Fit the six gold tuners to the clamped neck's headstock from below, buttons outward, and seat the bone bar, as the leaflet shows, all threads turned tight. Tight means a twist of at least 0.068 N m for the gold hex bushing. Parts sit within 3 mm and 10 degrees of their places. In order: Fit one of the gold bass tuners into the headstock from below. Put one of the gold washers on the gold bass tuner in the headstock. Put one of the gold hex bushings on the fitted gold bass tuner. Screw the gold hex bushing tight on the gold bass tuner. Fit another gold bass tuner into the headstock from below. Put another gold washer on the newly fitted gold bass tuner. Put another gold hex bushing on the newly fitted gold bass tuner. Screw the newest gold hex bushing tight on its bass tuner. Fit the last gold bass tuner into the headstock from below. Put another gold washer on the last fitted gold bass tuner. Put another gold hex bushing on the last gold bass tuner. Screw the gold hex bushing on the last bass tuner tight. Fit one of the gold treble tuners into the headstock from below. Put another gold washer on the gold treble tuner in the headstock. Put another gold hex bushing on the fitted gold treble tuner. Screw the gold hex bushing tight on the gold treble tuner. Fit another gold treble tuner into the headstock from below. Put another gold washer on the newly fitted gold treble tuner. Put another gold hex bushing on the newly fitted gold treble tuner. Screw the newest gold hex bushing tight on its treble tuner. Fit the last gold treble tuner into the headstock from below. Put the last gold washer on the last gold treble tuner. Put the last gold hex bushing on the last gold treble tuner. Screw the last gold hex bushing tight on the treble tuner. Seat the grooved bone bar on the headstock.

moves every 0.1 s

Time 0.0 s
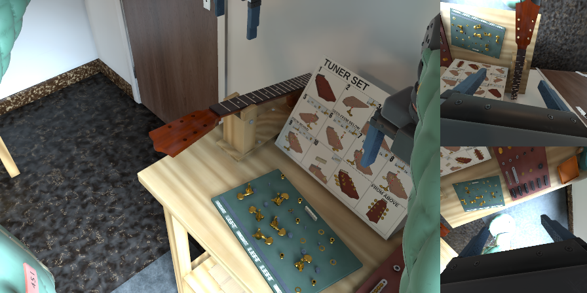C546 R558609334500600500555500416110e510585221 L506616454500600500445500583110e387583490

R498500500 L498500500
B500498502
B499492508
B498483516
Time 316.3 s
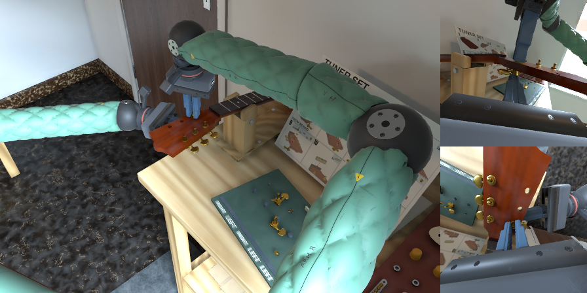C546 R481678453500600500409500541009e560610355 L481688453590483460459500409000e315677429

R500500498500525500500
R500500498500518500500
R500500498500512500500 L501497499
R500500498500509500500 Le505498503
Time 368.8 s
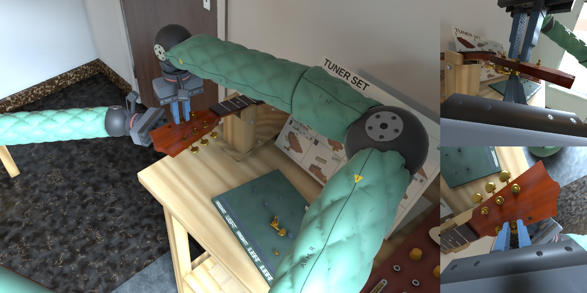C546 R473678448501600500416500446016e560611356 L474688447590483461460500408000e307677425

R500500498500441500500e504522508
R500501498500441500500
R500500498500443501500
R501501498500442501500e503521507
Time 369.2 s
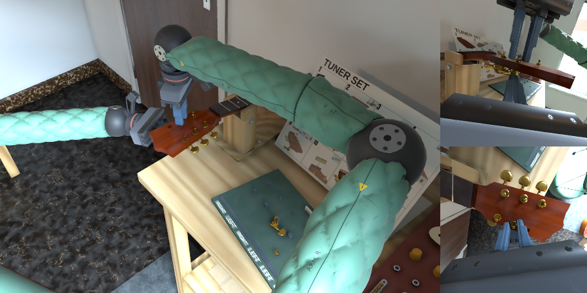C546 R473678448500600500483500401016e562620358 L474688447590483461460500408000e307677425

R501500499500442500500
R500500499501442500500
R499500498500443500500
R501501498500442500500e501519506
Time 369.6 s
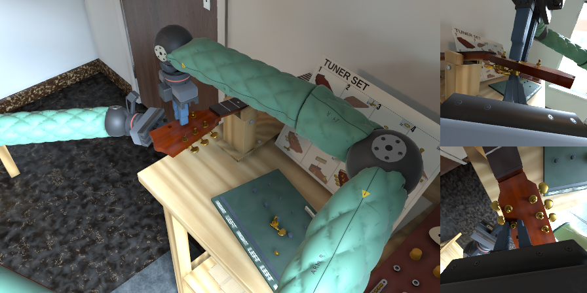C546 R473678448500600500562500421016e564627359 L474688447590483461460500408000e307677425

R500500499500443500500
R500500499500442500500e498514506
R500500498500442500500
R500500498500453500500
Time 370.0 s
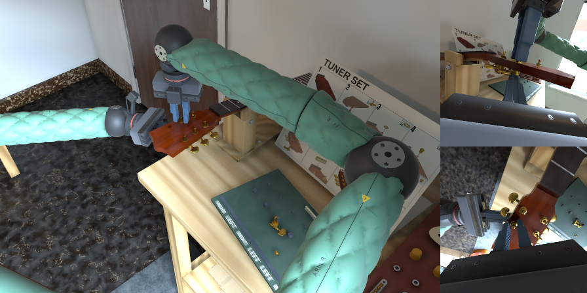C546 R473678448500600500598500482016e565632361 L474688447590483461460500408000e307677425

R501500498500474500500
hold
hold
R500500498500500500500
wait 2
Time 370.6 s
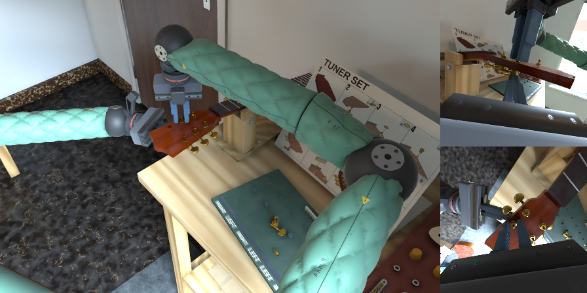C546 R473678448500600500600500505016e565633361 L474688447590483461460500408000e307677425

R500500499500500500484
hold
hold
hold
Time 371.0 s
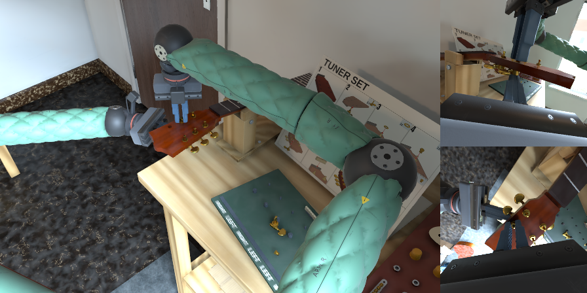C546 R473678448500600500600500505009e565633361 L474688447590483461460500408000e307677425

R501500498501511500500
R501500498501532500500
R501500498500550500500e496491500
R500500498500557500500
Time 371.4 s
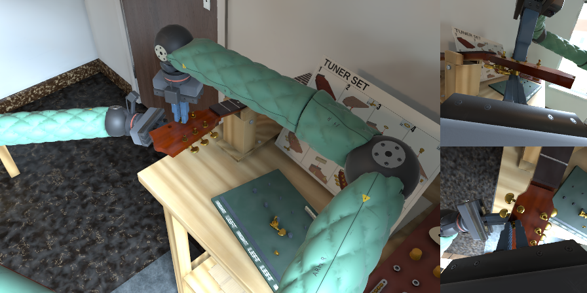C546 R473678448500600500590500457009e565631360 L474688447590483461460500408000e307677425

R500500498500559500500 L500496499
R500501498500558500500e495488500
R500501498500557500500
R500501498500558500500
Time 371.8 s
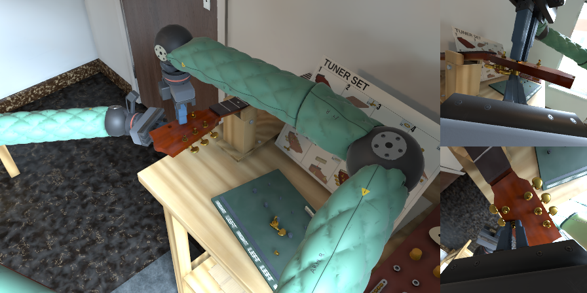C546 R473678448500600500528500404009e564625359 L474688447590483461460500408000e307677425

R500501498500557500500e494487499 L501497498
R500501498500558500500
R500501498500558500500
R500501499500557500500
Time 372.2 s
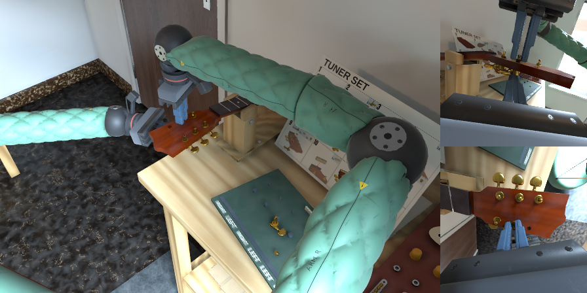C546 R473678448500600500448500414009e562618357 L474688447590483461460500408000e307677425

R500501499500558500500e491484499
R500501499500558500500
R500501499500559500500
R501501499500559500500e489482498
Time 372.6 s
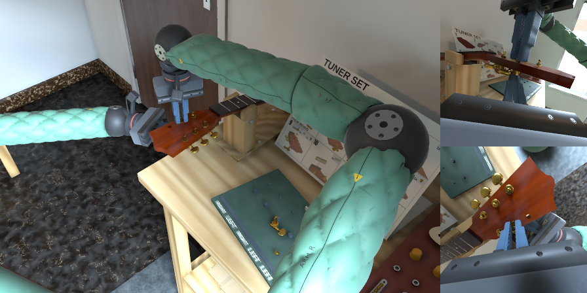C546 R473678448500600499405500470009e559611356 L474688447590483461460500408000e307677425

R501501499500561499500
R500501499501560499500
R500501498501561499500
R500501498500562500500e484480497
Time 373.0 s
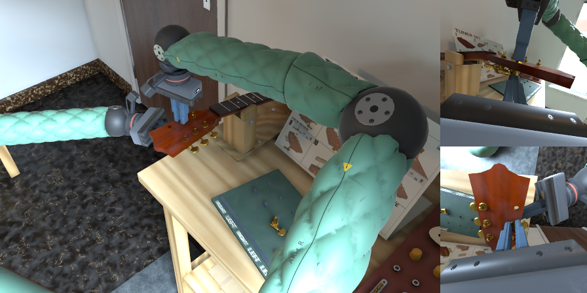C546 R473678448500600500421500562009e555601353 L474688447590483461460500408000e307677425

R501501498500561500500
R501501498500561500500
R501501498500560499500 L501496498
R501501498499560500500e475477498
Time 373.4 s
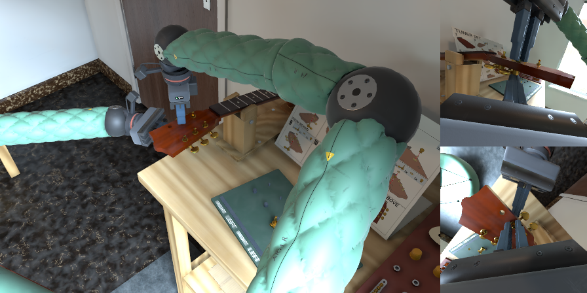C546 R473678448500600500497500600009e548590350 L474688447590483461460500408000e307677425

R501501498500560500500
R501501498500544499500
R501501498500520499500
L501497499
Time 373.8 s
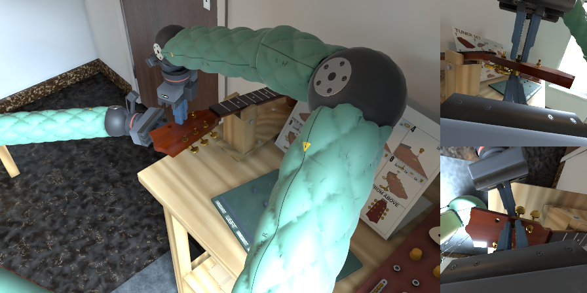C546 R473678448500600500546500589009e540582348 L474688447590483461460500408000e308677425

R501501498500500500500
R501500498500500500500
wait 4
R500500498500500500500
hold
hold
hold
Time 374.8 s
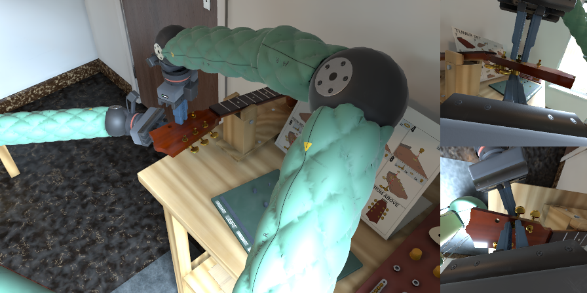C546 R473678448499600500547500588009e540582347 L474688447590483461460500408000e308677425

R501500498500476499510
R501501498500453500507
R501501498500442500500
R501501498500439500500
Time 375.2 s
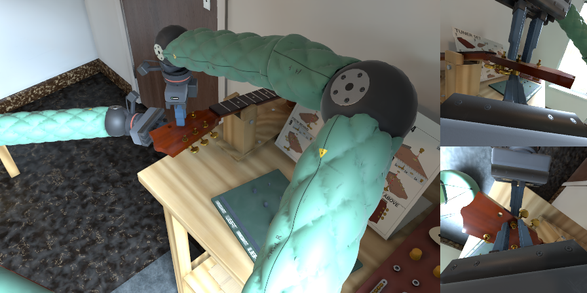C546 R474678448500600500495500600017e547589350 L474688447590483461460500408000e308677425

R500500498500439500500
R500500499500439500500e514529512
R500500499500440500500
R500500498500439500500
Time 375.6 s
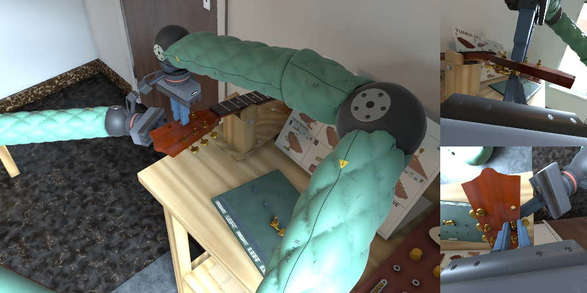C546 R473678448500600500420501560016e554600353 L474688447590483461460500408000e307677425

R501500498500440501500
R501500498500438501500e509527509 L501496498
R500500499500440500500
R500500498501441500500
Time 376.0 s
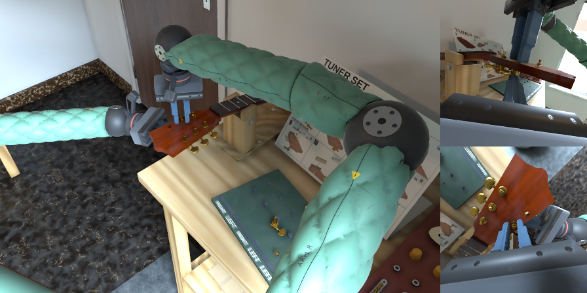C546 R473678448500600499402500478016e559609355 L474688447590483461460500408000e307677425

R500500498500443501500
R501500498500443501500e504522508
R501500499500443500500 L501497498
R500500498501441500500
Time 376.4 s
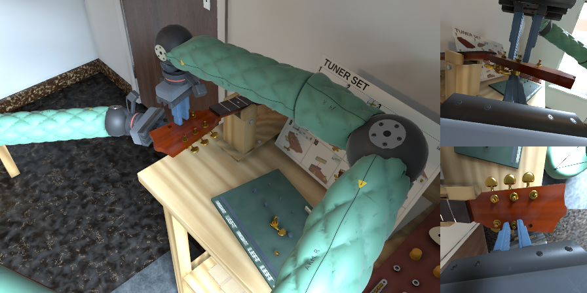C546 R473678448500600500450500413016e562617357 L474688447590483461460500408000e307677425

R500501498501442500500
R500501498500442500500e501519507
R500500499500442500500
R500499499500442500500
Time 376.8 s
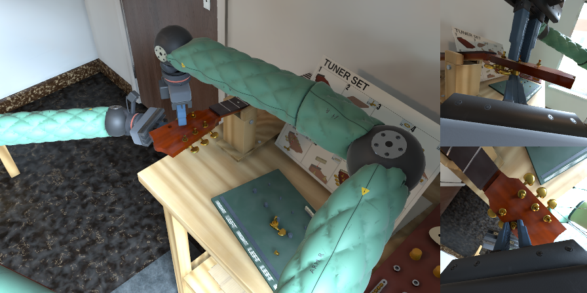C546 R473678448500600500530500405016e564625359 L474688447590483461460500408000e307677425

R501501498500441500500e500518507
R500500498500441500500
R500500498500442500500
R500500498500442500500
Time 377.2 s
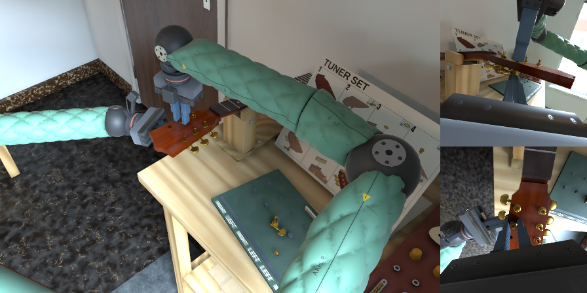C546 R473678448500600500591500458016e565631360 L474688447590483461460500408000e307677425

R500501499500449500500e498513505
R500500499500469500500
hold
hold
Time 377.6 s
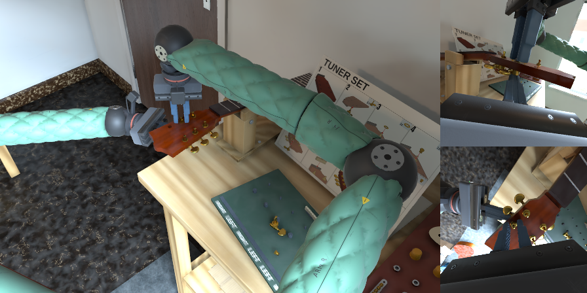C546 R473678448500600500600500505016e565634361 L474688447590483461460500408000e307677425

R501500498500500500484 L501496498
hold
hold
hold
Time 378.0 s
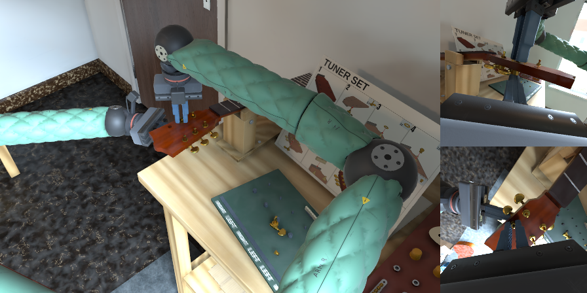C546 R473678448500600500600500505009e565634361 L474688447590483461460500408000e307677425

R500500498501501500500
R500500498500516500500
R500500498500538500500 L500497499
R500500498500552500500
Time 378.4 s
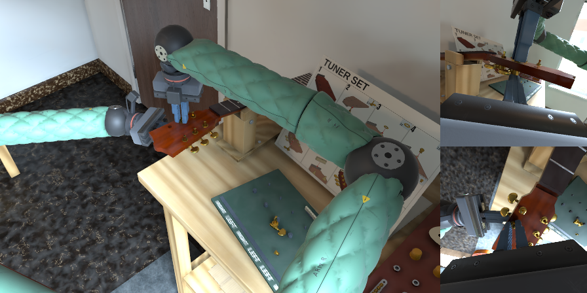C546 R473678448500600500596500471009e565632361 L474688447590483461460500408000e307677425

R500500498500555500500e496488499 L501497498
R500500498500557500500
R500500498500556500500
R500500498500555500500
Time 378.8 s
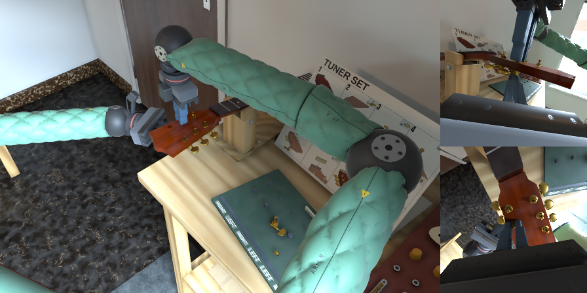C546 R473678448500600500545500411009e564627359 L474688447590483461460500408000e307677425

R500500498500556500500
R500500498500556500500e494486499
R500500498500556500500
R500500498500556500500
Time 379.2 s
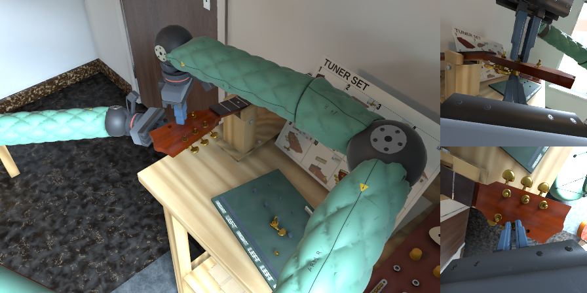C546 R473678448500600500477500403009e563620358 L474688447590483461460500408000e307677425

R500500498500556500500
R500500498500556500500e491485499
R500500498500557500500
R500500498500557500500
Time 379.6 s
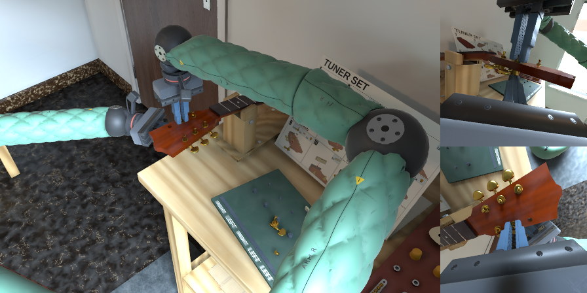C546 R473678448500600500409500458009e560613356 L474688447590482461460500408000e307678425

R500500498500556500500 L500496499
R500500498500557500500e488482499
R500500498500556500500
R500500498500556500500
